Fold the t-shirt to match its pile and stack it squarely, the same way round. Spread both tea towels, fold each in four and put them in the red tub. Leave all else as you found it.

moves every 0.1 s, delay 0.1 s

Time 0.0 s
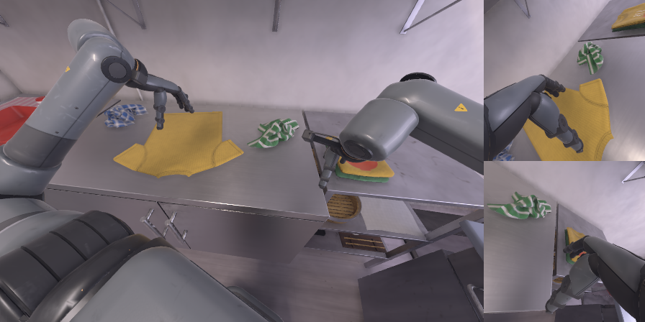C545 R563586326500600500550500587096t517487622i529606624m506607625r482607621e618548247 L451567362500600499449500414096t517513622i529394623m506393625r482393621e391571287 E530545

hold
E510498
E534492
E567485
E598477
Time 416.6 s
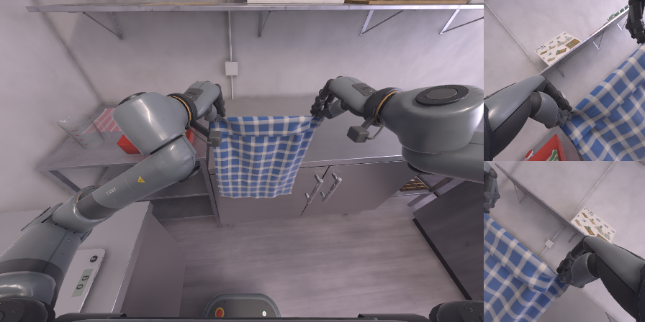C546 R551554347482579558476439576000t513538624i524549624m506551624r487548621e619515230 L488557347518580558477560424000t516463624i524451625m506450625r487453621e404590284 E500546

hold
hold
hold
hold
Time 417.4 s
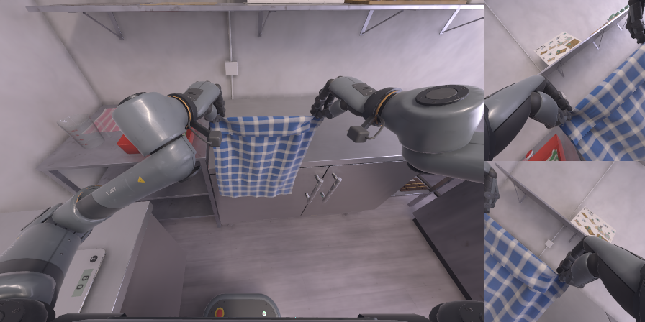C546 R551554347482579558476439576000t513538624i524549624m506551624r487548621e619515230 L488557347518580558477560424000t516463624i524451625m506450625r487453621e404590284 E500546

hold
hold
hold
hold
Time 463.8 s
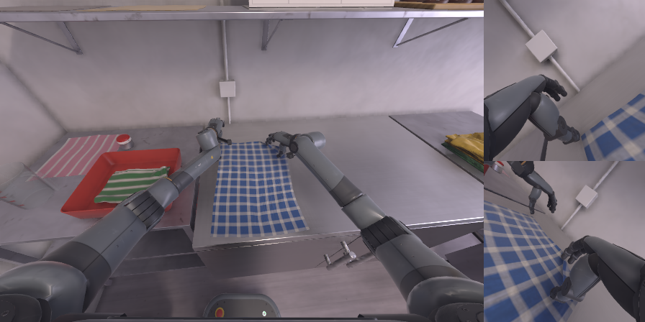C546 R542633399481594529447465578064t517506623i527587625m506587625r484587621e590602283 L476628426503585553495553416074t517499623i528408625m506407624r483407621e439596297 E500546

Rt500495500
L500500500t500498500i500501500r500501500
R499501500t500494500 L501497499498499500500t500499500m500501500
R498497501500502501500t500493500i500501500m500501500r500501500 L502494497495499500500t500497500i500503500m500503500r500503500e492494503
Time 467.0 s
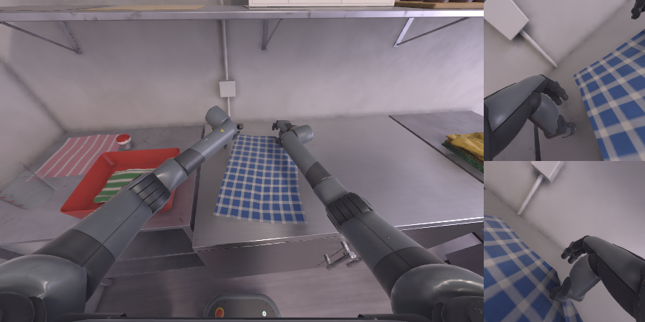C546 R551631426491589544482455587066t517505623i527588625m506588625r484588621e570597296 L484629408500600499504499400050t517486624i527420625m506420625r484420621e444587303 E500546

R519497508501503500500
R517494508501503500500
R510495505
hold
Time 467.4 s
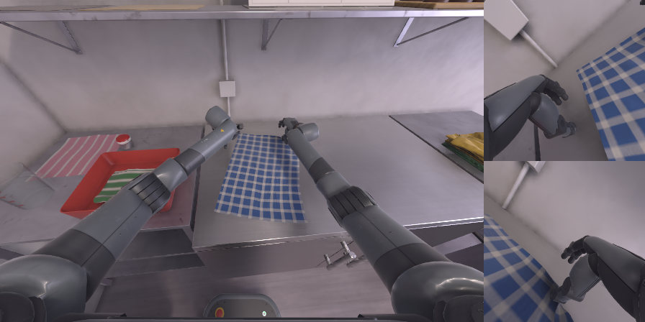C546 R558630430493589546486454588067t516505623i527588625m506588625r484588621e571593298 L484629408500600499504499400050t517486624i527420625m506420625r484420621e444587303 E500546

R500499500
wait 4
R499499499
hold
hold
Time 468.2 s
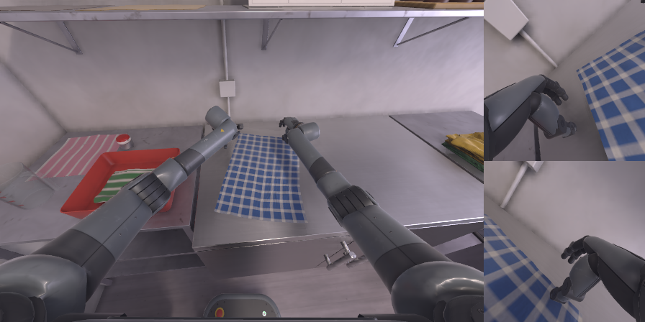C546 R559629430493589546487454588067t516505623i527588625m506588625r484588621e571593298 L484629408500600499504499400050t517486624i527420625m506420625r484420621e444587303 E500546

hold
R499498495t500501500 L500498496
R498495489499501500500i500499500m500499500r500499500 L501497492501500500500
R498494486t501505500 L501497489
R497493484499500500500t500502500m500498500 L502496489501501500500e488505495
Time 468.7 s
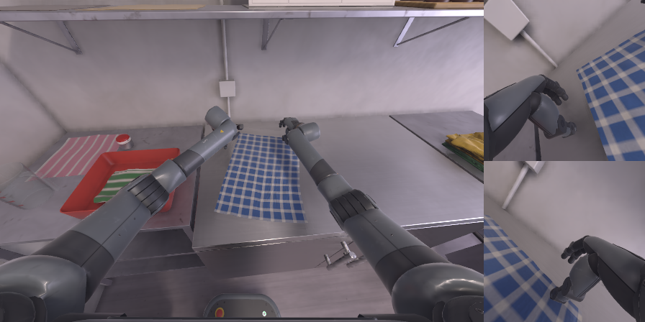C546 R559629428493589545487454588067t516505623i527588625m506588625r484588621e572596296 L485629406500600499504499400050t517486624i527420625m506420625r484420621e442588302 E500546

R498493483498500500500t500504500 L501496488502501500500
R498493482t500500501i500498500m500498500r500498500 L502497487502501500500
R497493479498501500500t500504500i500499500m500499500 L502497485501501500500
R496494477t500501500i500499500m500498500 L503497483502502500500
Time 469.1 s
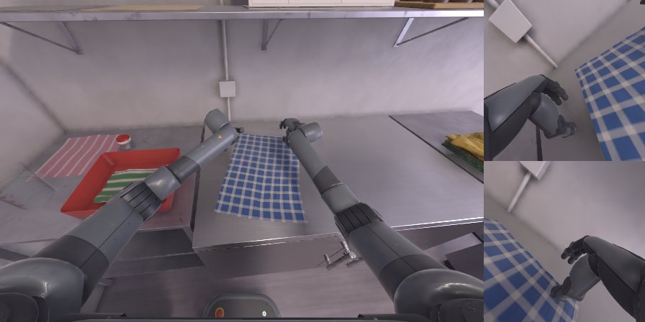C546 R558626421494590544487456589062t517508623i527587625m506587625r484587621e576602290 L485628402500600502503502400050t517486624i527420625m506420625r484420621e437592299 E500546

R495495475498500500500m500499500r500499500 L503497482
R495497472498500499500t500506500i500496500m500497500r500498500 L503499481502501500500
R496498469497501499500t500499500i500501500m500499500 L504499479503502500500
R496500467497501500500t500504500i500499500m500498500 L504500476503502500500
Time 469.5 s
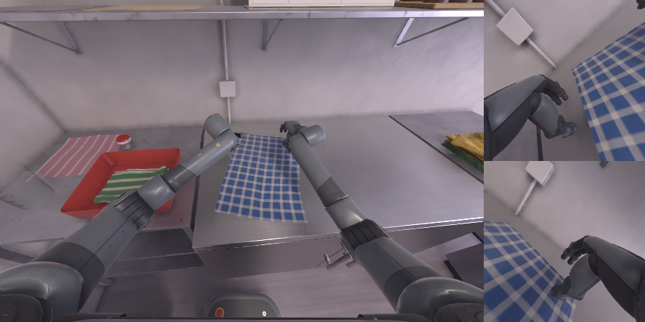C546 R556623409495591541488458590058t517511624i527585625m506585625r484585621e579608282 L486626394500600505501505400050t517486624i527420625m506420625r484420621e432596295 E500546

R495500462497500500500t500497500i500499500 L505500473503502500500
R494501458497500500500t500499500r500499500 L506500472503502500500
R494501455497500500500i500498500 L507501470503502500500e487511484
R493502453497500500500i500498500m500499500r500498500e509512467 L508501469503502500500
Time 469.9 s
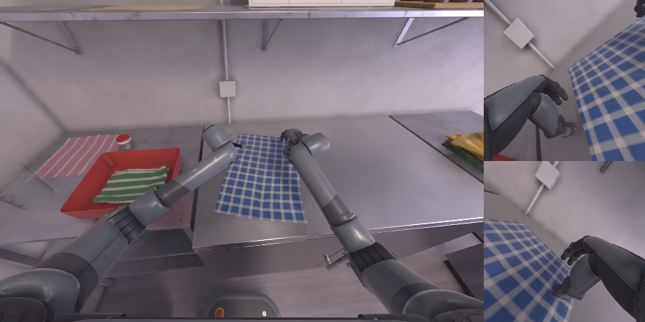C546 R554624392496593538489462592056t517511624i527584625m506583625r484584621e582615270 L488626383500599511498511401050t517486624i527420625m506420625r484420621e427602288 E500546

R493503452496501499500t500503500i500499500 L508501468503502500500
R493503451496501500500t500501500i500499500m500499500 L508501467504502500500
R493503453496500500500t500503500i500498500m500498500 L507501469504502500500
R494504455t500500499r500499500 L508502470503502500500
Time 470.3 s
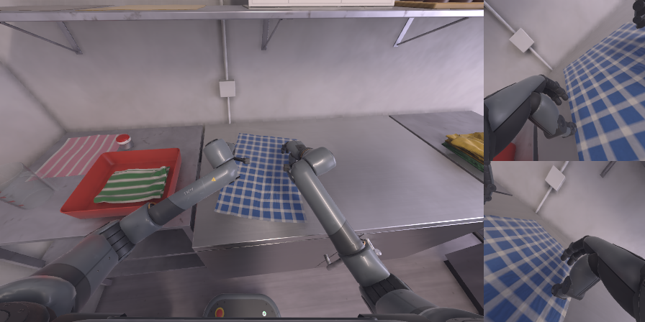C546 R551624371496594534490466594053t517513624i527582625m506582625r484582621e585620254 L492626369501599516495517402050t517486624i527420625m506420625r484420621e422607280 E500546

R495504459497500500500t500503500 L507502472503502500500
R495505463496501500500t500499500r500498500 L507501474503502500500
R496505468496500499500t500500501 L506501477503502499500e492504487
R497505474497500499500t500499500 L504502480503502500500
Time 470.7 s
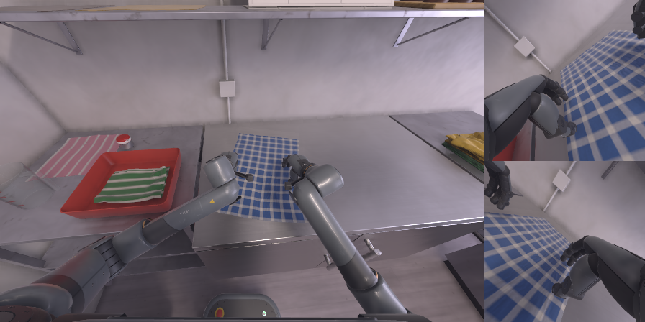C546 R550626355496595530490469595050t517514623i527581625m506581625r484581621e586623240 L494627358502598521492521403050t517486624i527420625m506420625r484420621e419611273 E500546

R498506478 L503504483502501500500
R498507482498500500500 L504506485501501500500
R499508485 L503508487
R499509488 L502509490
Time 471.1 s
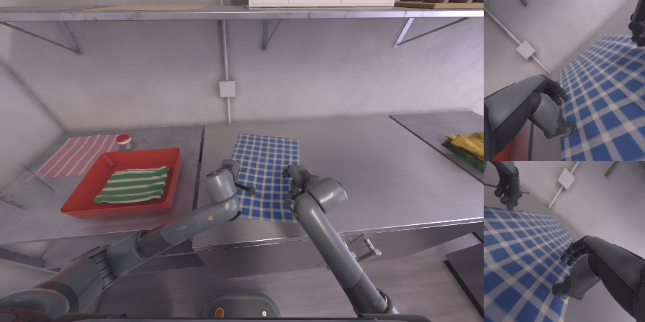C546 R548629343498596527491473596051t517513624i527580625m506581625r484580621e586623231 L496628349502597525490525404050t517486624i527420625m506420625r484420621e417613268 E500546

R499510492 L501509493
R500508496 L500507496
R500507498 L500506498501500500500
R500506499 L500506499
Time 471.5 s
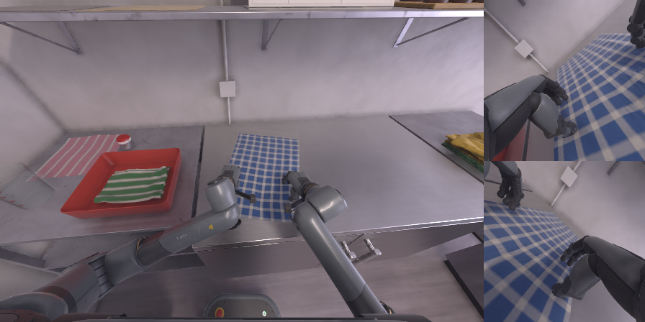C546 R548632339498596526490474596051t517513624i527580625m506581625r484580621e586622225 L497632346502597525490525404050t517486624i527420625m506420625r484420621e417614265 E500546

R500505499 L500506499
R500504499 L500504499
R500504497499500500500 L500504495
R500504494 L501504492499500500500t500502500
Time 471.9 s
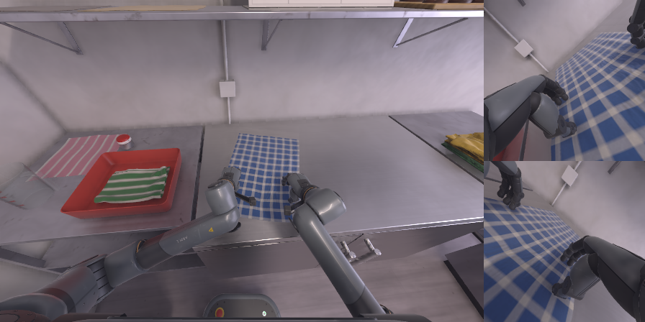C546 R548634339498596526490474596050t517514623i527580625m506581625r484580621e585622224 L497634345503596526490526404048t517485623i527420625m506420625r484420621e417615264 E500546

R501503491499500500500 L501503488499499500500
R501503489499500500500t500496501 L500503484t500506500
R501503487499500500500t500495501 L500503482t500507501e496501492
R501503486499500500500t500494501 L501503481499499500500t500508501e496501492
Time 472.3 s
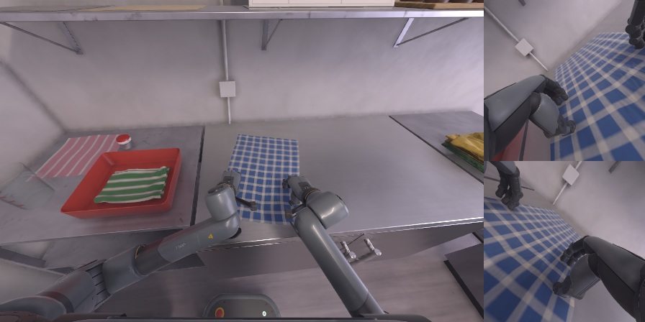C546 R548634335497597525490475596047t517517623i527580625m506581625r484580621e586621221 L497634340503597526491526404045t517482623i527420625m506420625r484420621e416616261 E500546

R500503486499500500500 L500503480t500508501
R500503487498500500500t500493500 L501503480
R501503487 L501504481499499501500t500508500
R501503488t500493500 L500504484t501508500
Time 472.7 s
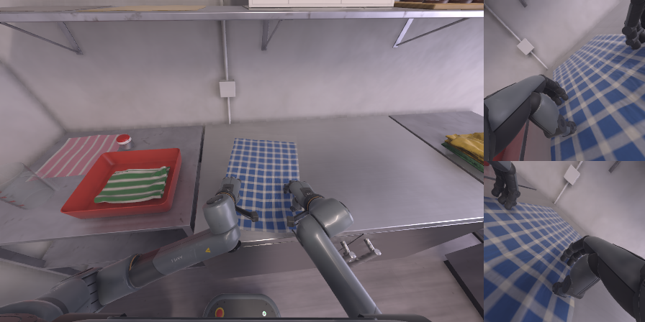C546 R549634329498597523490477597049t517515624i527580625m506581625r484580621e586620216 L497634332503597525492525404048t517484624i527420625m506420625r484420621e415616257 E500546

R500503490499500500500 L500504486t501509500
R500504492 L500504488
Rt501495500 L500504493499500500500t500508500
hold
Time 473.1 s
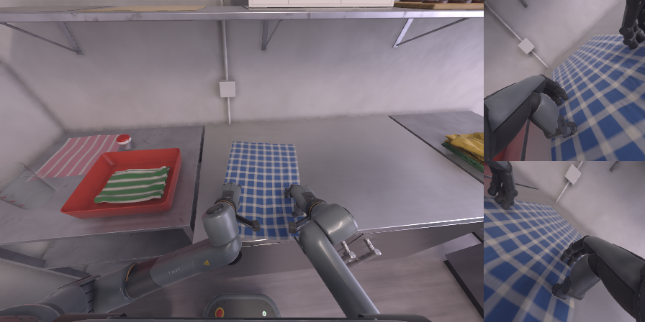C546 R549635325498598522490478597051t517513624i527580625m506581625r484580621e586619212 L497634326502597524493525403049t517486623i527420625m506420625r484420621e415617254 E500546

hold
R500501500t501496500 L500501500
R500498500 L500498500
R500495500t500497500 L500496500
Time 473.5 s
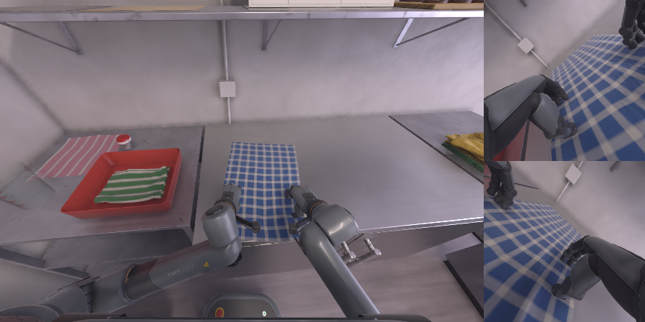C546 R549634324498598521490478597053t517512624i527580625m506581625r484580621e586619211 L497634325502597524493524403052t517488623i527420625m506420625r484420621e415617254 E500546

R500492500t500501500 L500493500t499501500
R500491500t499503500 L500491500t500495500
R500492500t499504500 L501491500t500494500
R500493500 L501492501e501499506
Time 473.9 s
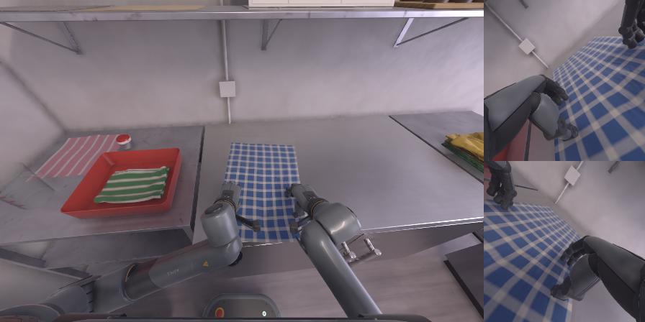C546 R549632324497598522490478597054t517510624i527580625m506581625r484580621e586619212 L497632325502597524493524403056t517493623i527420625m506420625r484420621e415618254 E500546

R500493501 L500493501t500497500e500498506
R500493503499501500500 L499494503499500500500
R501493506498501499500 L500493507498500500500
R502493513498502500500 L500493514498500500500
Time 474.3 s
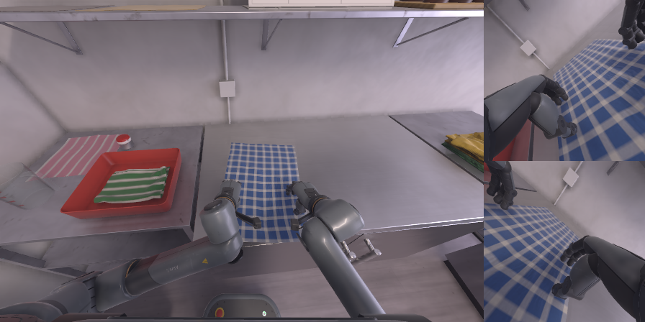C546 R549628325498598521491479597051t517513624i527580625m506581625r484580621e587619215 L497628326502597523493523403050t517487624i527420625m506420625r484420621e415617257 E500546

R503493520497502500500 L500493522497500500500
R504493528497502500500 L500494529497500501500
R506493533498502500500 L500494535497500500500
R507493537498502500500 L500494539497500500500
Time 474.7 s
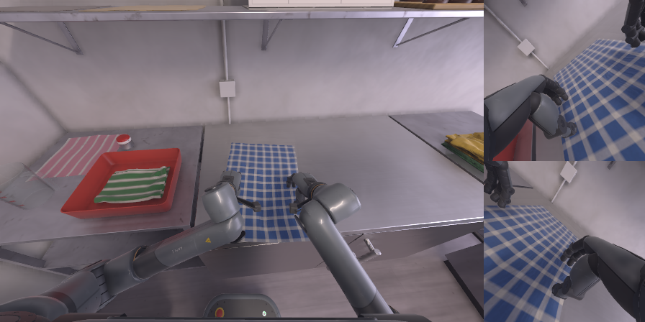C546 R550625333498598517494483598051t517513624i527580625m506581625r484580621e586622228 L497625335501598519493519402050t517487624i527420625m506420625r484420621e419616263 E500546

R507493540498502499500 L500493542497500500500e510490528
R507494542498502499500 L500494545498500500500e510487529
R507496543497503500500 L500495546498500500500
R507497541497503500500 L500496543497500500500
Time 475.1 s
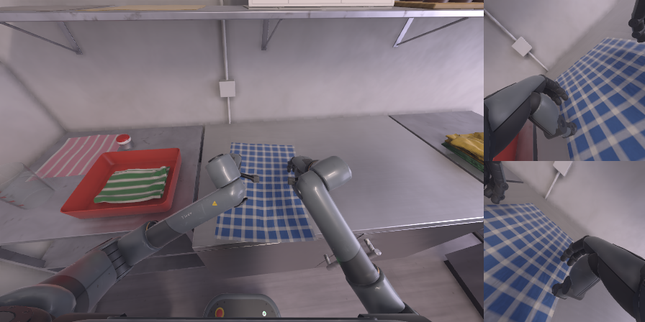C546 R553623350500599514496486599051t517513624i527580625m506581625r484580621e585622247 L497622352501599514492514401050t517487624i527420625m506420625r484420621e424612275 E500546

R507497538498502500500 L499497540497500500500
R506498533499502500500 L499499536498500500500
R506499529499502500500 L500500531499500500500
R506501527498502500500 L500501529499500500500
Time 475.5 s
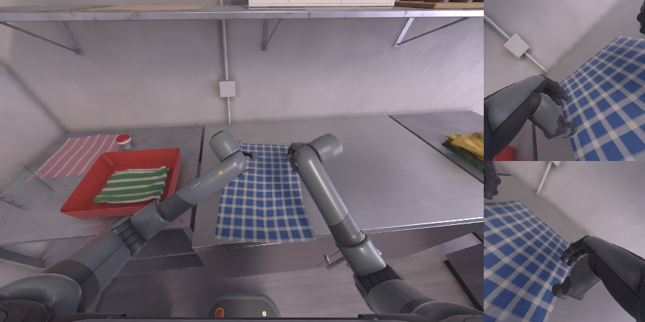C546 R556622366500600509500491600051t517513624i527580625m506581625r484580621e583618263 L498621370501600509492509401050t517487624i527420625m506420625r484420621e430606285 E500546

R505502527498502500500 L500502528498500500500
R505503526498502500500 L500503527498500500500
R505504524 L500503526499500500500
R504504523499501500500 L500504525499500500500
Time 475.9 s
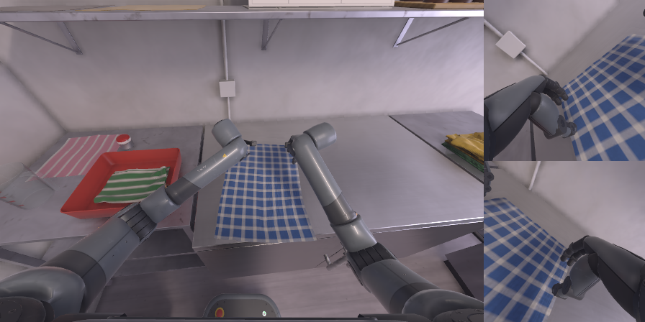C546 R558622378500600505503495600051t517513624i527580625m506581625r484580621e581614273 L498622382501600506492506401050t517487624i527420625m506420625r484420621e435601292 E500546

R504505522498502500500 L500505524498500500500
R504505521 L500505522
R504506520499501500500 L500506521499499500500
R504506518499501500500 L500506519499500500500
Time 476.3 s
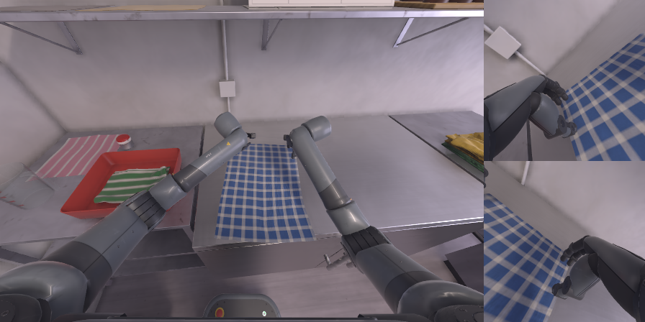C546 R560624387500600503505497600051t517513624i527580625m506581625r484580621e579609281 L498624392500600503491503400050t517487624i527420625m506420625r484420621e440596297 E500546

R504506517499501500500 L500506518499500500500
R504507515498501500500 L500506517499500500500
R503506514499501500500 L501506515499500500500
R503506513499501500500 L500506514499500500500
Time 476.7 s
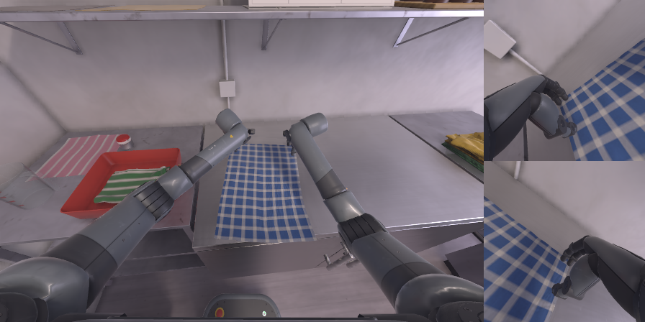C546 R562628396500600500506500600051t517513624i527580625m506581625r484580621e577605287 L498627401500600501492501400050t517487624i527420625m506420625r484420621e446591301 E500546

R503506512499501500500 L500506513499500500500
R503506511 L500505512
R502505509500501500500 L500505509499500500500
R501502505 L499503505
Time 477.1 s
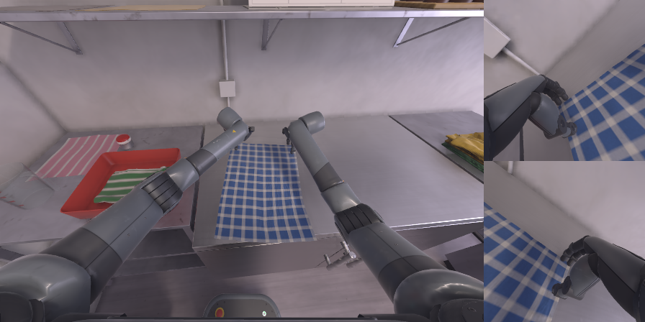C546 R563631401499600498508502600051t517513624i527580625m506581625r484580621e575601291 L499630407500600499492499400050t517487624i527420625m506420625r484420621e452586304 E500546

L500500502
hold
hold
R500502499 L500501498
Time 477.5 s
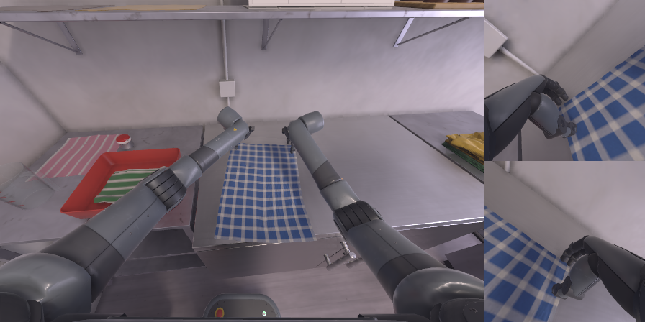C546 R563631403499600498508502600051t517513624i527580625m506581625r484580621e575600292 L499631409500600498492498400050t517487624i527420625m506420625r484420621e455584304 E500546

R500504499 L500504498
R500506498 L499505498
R500506498 L499506497
R500506498 L500506497
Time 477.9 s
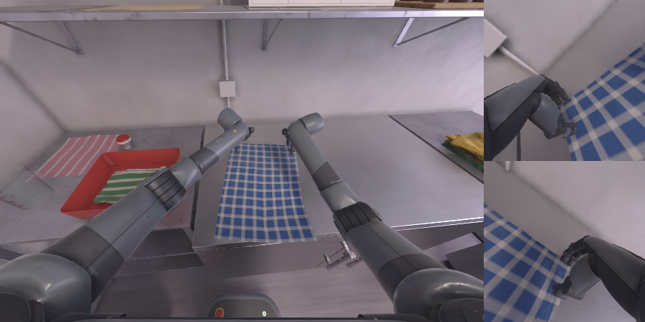C546 R563633402499600498508502600051t517513624i527580625m506581625r484580621e575601291 L499632408500600498491498400050t517487624i527420625m506420625r484420621e454585304 E500546

R500506499 L500506499
R500507499 L500506500
R500506500 L500505500
R500505500 L500504499
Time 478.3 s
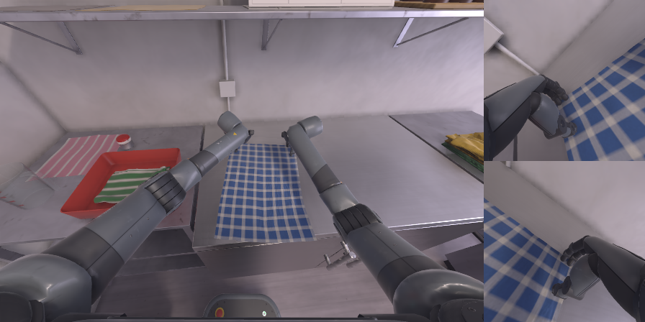C546 R563636402499600498508502600051t517513624i527580625m506581625r484580621e575602290 L498635407500600498492498400050t517487624i527420625m506420625r484420621e454586303 E500546

R500505499 L500503500
hold
hold
hold
